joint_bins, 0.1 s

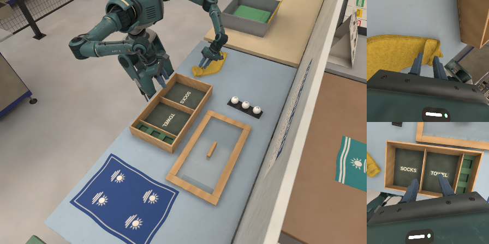R joints 101 90 -92 110 93 -74 0, 436 -422 250, 39 15 -91, 35 -94 0, 50. L joints 74 15 -93 68 109 -75 -1, 450 -10 54, -37 -35 -86, -64 -58 51, 27. Torso joints 413. Base. Camera 921 -1100 1009, -30 53 -80, 88 48 -2

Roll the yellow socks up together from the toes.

128 128 128 128 128 128 128 115 134 125 121 137 119 131 142 74 128 128 128 128
